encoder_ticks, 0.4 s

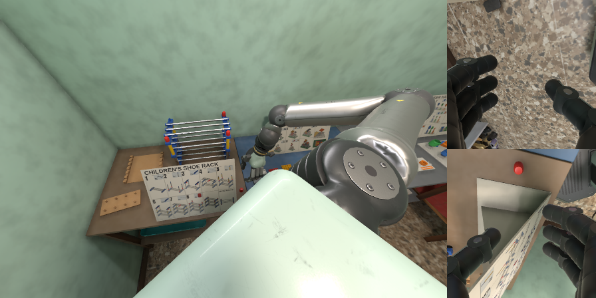R joints 101 99 -126 131 -60 -7 -46, 296 -365 996, 7 26 -96, -96 28 0, 44, tips 0 -31 145, 23 30 147, 0 30 146, -23 30 146. L joints -7 12 -123 26 -12 -21 -108, -194 315 524, -32 25 -91, 50 -77 -39, 50, tips 0 34 145, 23 -33 147, 0 -33 147, -23 -33 147. Torso joints 895. Base. Head -41 52. Camera 105 -52 1616, 47 -41 -78, -66 -75 0
3197,3170,614,3541,1361,1974,1525,44,0,-31,145,23,30,147,0,30,146,-23,30,146,1965,2184,645,2341,1907,1806,824,50,0,34,145,23,-33,147,0,-33,147,-23,-33,147,895,0,0,2048,1577,2635

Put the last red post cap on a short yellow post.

2998,3022,555,3400,1632,1952,1416,44,0,-32,145,23,30,147,0,30,146,-23,31,146,1969,2189,644,2354,1907,1799,827,50,0,35,145,23,-33,147,0,-33,147,-23,-33,147,894,0,0,2048,1578,2635
